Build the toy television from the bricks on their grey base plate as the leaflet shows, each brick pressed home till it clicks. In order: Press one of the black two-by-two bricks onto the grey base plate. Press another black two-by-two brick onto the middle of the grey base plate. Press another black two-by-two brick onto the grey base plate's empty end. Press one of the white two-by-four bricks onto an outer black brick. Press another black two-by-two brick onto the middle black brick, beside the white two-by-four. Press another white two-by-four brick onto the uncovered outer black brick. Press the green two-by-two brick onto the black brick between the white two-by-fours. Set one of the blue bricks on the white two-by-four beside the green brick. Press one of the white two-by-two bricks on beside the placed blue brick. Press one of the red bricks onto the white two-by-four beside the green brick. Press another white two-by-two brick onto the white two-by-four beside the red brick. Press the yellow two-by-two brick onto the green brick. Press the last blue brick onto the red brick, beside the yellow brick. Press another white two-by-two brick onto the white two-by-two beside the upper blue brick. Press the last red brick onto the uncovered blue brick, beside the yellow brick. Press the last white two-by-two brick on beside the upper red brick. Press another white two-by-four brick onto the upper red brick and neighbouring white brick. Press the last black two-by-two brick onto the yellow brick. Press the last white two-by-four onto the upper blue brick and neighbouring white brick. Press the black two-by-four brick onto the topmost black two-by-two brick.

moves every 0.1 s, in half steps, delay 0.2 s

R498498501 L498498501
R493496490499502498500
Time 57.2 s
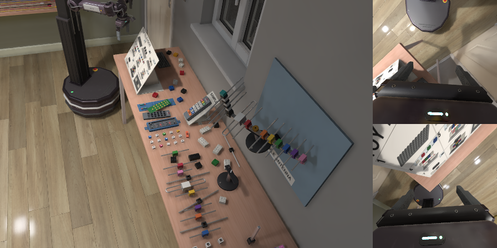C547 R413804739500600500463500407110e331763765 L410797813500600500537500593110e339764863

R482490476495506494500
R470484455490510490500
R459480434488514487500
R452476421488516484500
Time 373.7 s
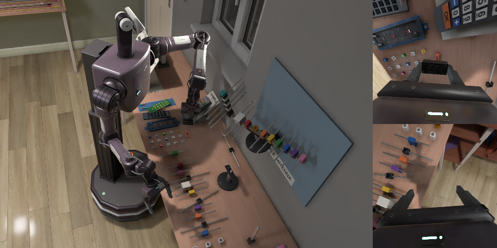C547 R498837431535588466430500429110e425814513 L529835572494600495600506500062e539740641

L474494603497520505500
L473494605496520503500
L471492604496518503500
L469492603496518503500
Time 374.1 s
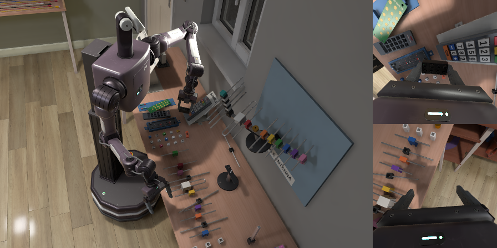C547 R498837432535588466430500429110e425814513 L524834596490599493598509484062e522740666

L472492603497516501500
L472492603500510500500
L470492602500504500500
Re499500497 L470492602501502498500e381474513
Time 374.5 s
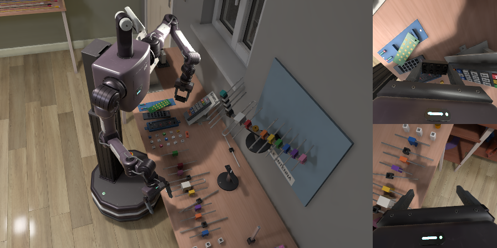C547 R498837432535588466430500429110e425814513 L518832619488599491595509472062e493742683

L469490603501502498500e395446502
L469488603501506498500e414428492
L470488602501512498500e429434486
L470488602502518496500
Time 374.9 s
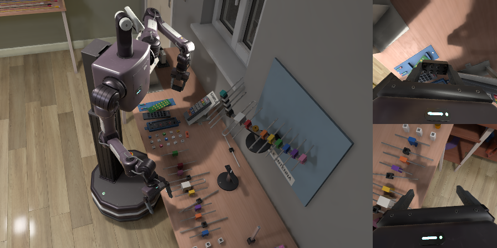C547 R498837432535588466430500429110e425814513 L511831642488599491595508470062e466736686

L470490602501522494500
L469490603501524494500
L468488603500524496500e456480480
L468488601500524496500
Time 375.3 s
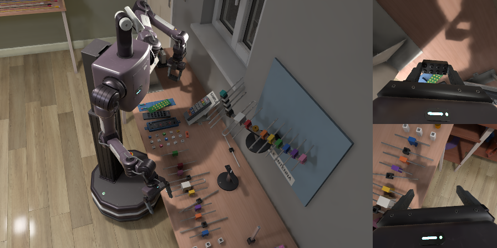C547 R498837432535588466430500429110e425814512 L505828665490599493590506456062e450724682

L468490601500524496500
L468488603503524495500
L468488603503524495500
L468488601502526496500e499492497
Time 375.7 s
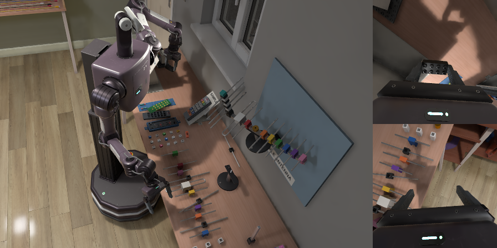C547 R498837432535588466430500429110e425814512 L498826689493600494581503441062e442719678

L468488601502526496500e506494501
L468490601503524495500
L468488601502524496500
L468488601502524496500
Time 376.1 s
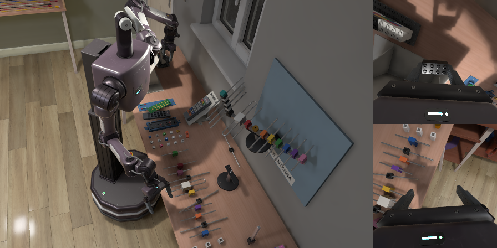C547 R498837432535588466430500429110e425814512 L491824712495600496568501426062e442716677

L468488601502524496500
L470488602503524495500
L468490601505524496500
L469496596504524497500
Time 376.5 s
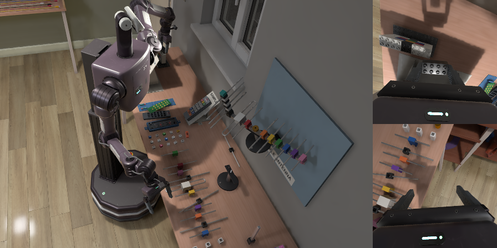C547 R498837432535588466430500429110e425814512 L485822735498600498553499415062e450715680

L473504583504522497500
L484516553
L494526521503504499500
L495518504
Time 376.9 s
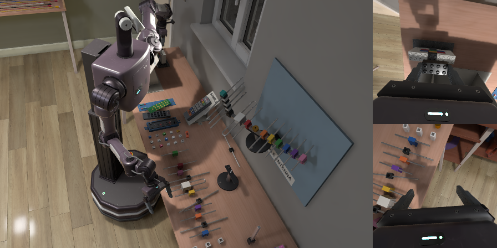C547 R498837432535588466430500429110e425814512 L479822755500600500538500407062e461720684

hold
hold
L499498497
hold
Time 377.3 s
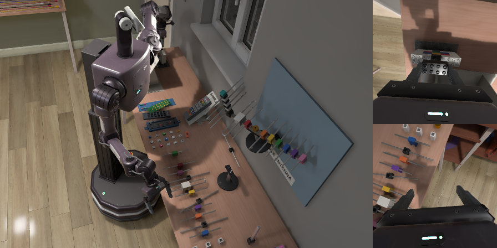C547 R498837432535588466430500429110e425814512 L478825756500600501537501407062e463724685

hold
L497500496
L498500495
hold
hold
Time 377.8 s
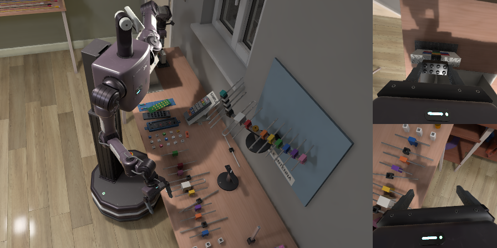C547 R498837432535588466430500429110e425814512 L478826756500600500537500407062e463724685

hold
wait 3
L501512498
L503524499
L503526499
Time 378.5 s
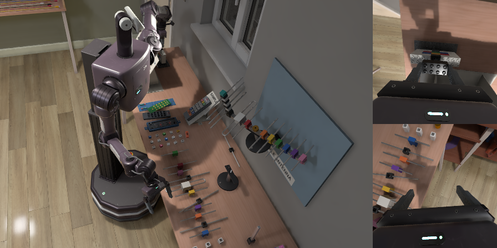C547 R498837432535588466430500429110e425814512 L478826756500600501537501407062e463724685

L498522499
L496516498
L496508498
L498502499
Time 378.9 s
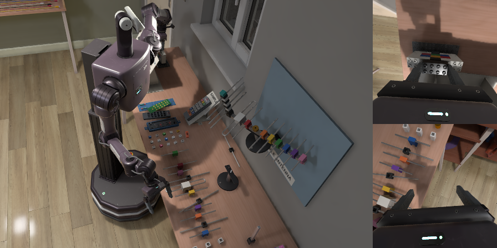C547 R498837432535588466430500429110e425814512 L479832756500600500537500407062e464728685

hold
hold
hold
hold
hold
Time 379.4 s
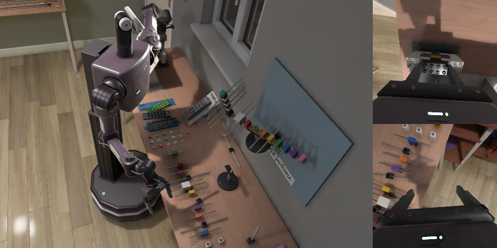C547 R498837432535588466430500429110e425814512 L479832756500600500537500407062e465728686

L498498499
L498496499
hold
L496496495
hold
L499500497
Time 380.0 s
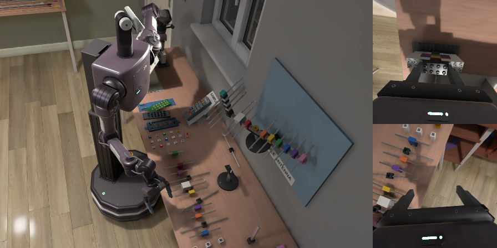C547 R498837432535587466430500429110e425814512 L479832756500600500537500407062e464728686

hold
L498504499
L496510498
L499516497e501520503
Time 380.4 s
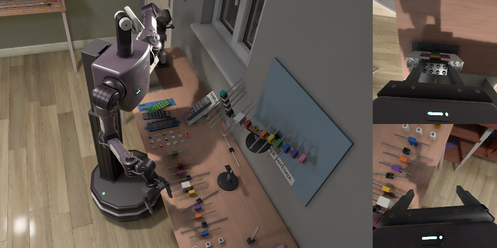C547 R498837432535588466430500429110e425814512 L479832755500600500537500407062e464728686

L499524497
L499526497
L499526497
L499524497
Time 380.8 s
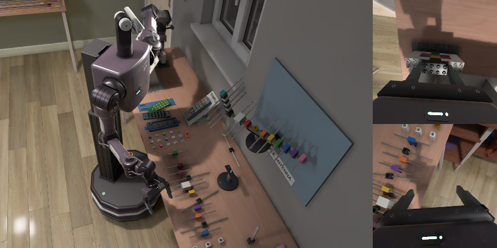C547 R498837431535588466430500429110e425814512 L479834755500600501537501407062e464730686

L499514497
L499502497
L499500497
hold
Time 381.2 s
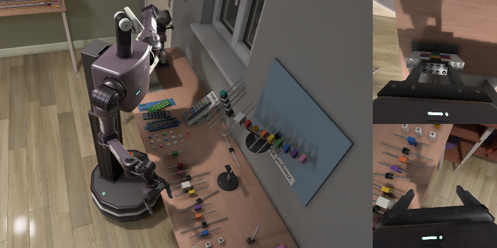C547 R498837431535588466430500429110e425814512 L479834755500600501537501407062e464730686

hold
L499500497498500499520
hold
hold
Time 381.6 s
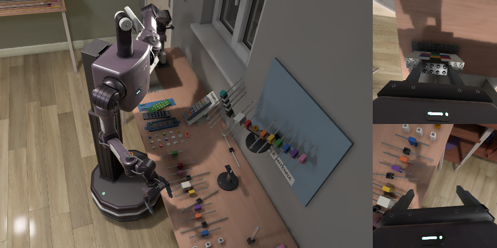C547 R498837432535588466430500429110e425815512 L479834755500600501537501407062e463729686

hold
hold
L496498498500500500500
hold
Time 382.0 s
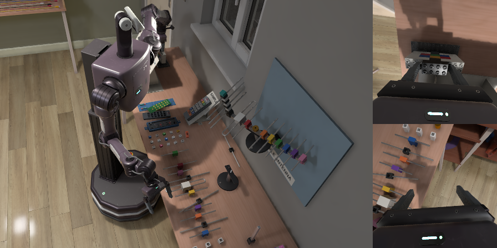C547 R498837432535588466430500429110e425815512 L479834755500600500537500407082e464730686

hold
hold
L499482497
L499462497500500500528
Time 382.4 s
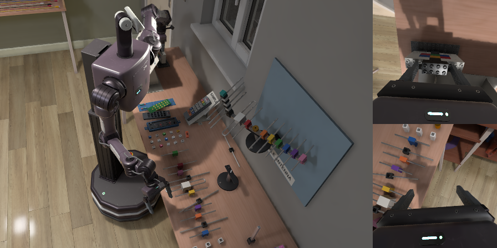C547 R498837432535588466430500429110e425814512 L479834755500600500537500407082e464730686

L498440499
L499426497
L497420496
L497426496
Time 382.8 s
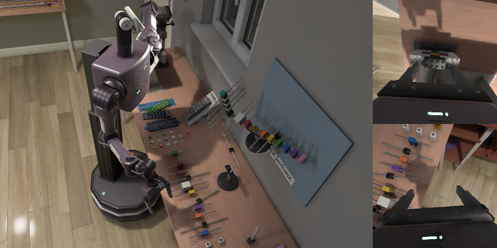C547 R498837432535588466430500429110e425814512 L479824755500600500537500407082e463724685

L498446499
L498466499
L500482500
hold
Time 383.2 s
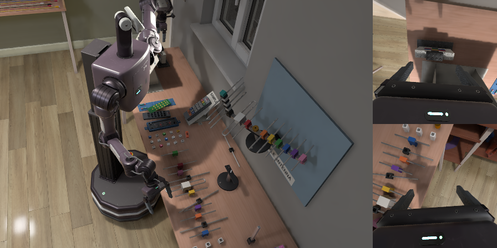C547 R498837432535588466430500429110e425814512 L479810755500600500537500407110e462715682

hold
L496498498
hold
hold
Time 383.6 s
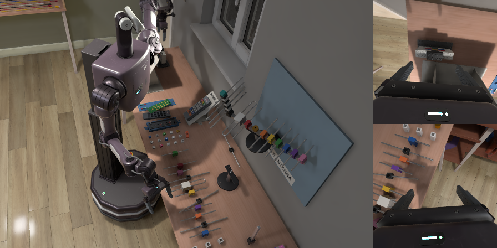C547 R498837432535588466430500429110e425814512 L479809755500600500537500407110e462714682

hold
L496498498
hold
hold
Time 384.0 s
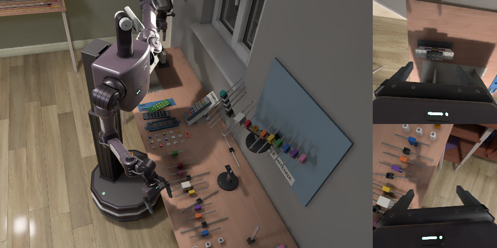C547 R498837432535588466430500429110e425814512 L479809755500600500537500407110e462714682

hold
hold
hold
hold
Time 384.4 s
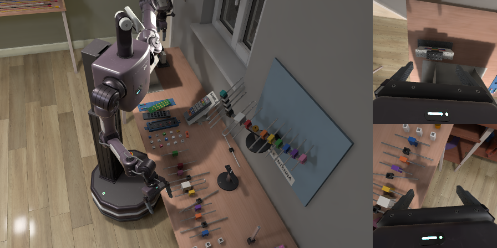C547 R498837432535588466430500429110e425814512 L479809755500600500537500407110e462714682

done
